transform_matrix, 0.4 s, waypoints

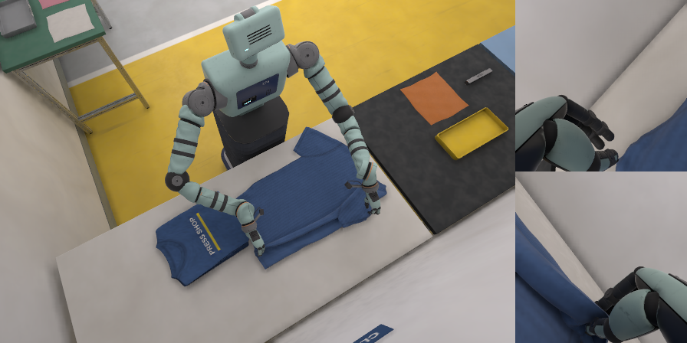R 631 -280 854, 50 -14 -86, 86 0 50, 0, tips 10 31 105, 18 39 104, 3 39 105. L 698 212 891, 16 0 -99, -99 0 -16, 10, tips 12 -30 103, 19 -52 107, 3 -53 106. Base. Camera 727 -314 2051, -33 15 -93, 47 88 -3
right matrix: 0.074 0.865 0.497 0.631 0.990 -0.003 -0.142 -0.280 -0.122 0.503 -0.856 0.854; gripper: 0.000; thumb: 0.010 0.031 0.105; index: 0.018 0.039 0.104; middle: 0.003 0.039 0.105
left matrix: -0.002 -0.988 0.156 0.698 -1.000 0.002 0.000 0.212 -0.001 -0.156 -0.988 0.891; gripper: 0.010; thumb: 0.012 -0.030 0.103; index: 0.019 -0.052 0.107; middle: 0.003 -0.053 0.106
base: 0.000 0.000 0.000

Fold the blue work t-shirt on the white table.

right matrix: 0.068 0.869 0.490 0.631 0.990 0.001 -0.140 -0.280 -0.122 0.495 -0.860 0.854; thumb: 0.017 0.065 0.088; index: 0.014 0.019 0.092; middle: 0.004 0.029 0.099
left matrix: 0.002 -0.998 0.065 0.712 -1.000 -0.002 0.001 0.204 -0.001 -0.065 -0.998 0.876; gripper: 0.035; thumb: 0.012 -0.015 0.104; index: 0.019 -0.063 0.106; middle: 0.003 -0.063 0.106
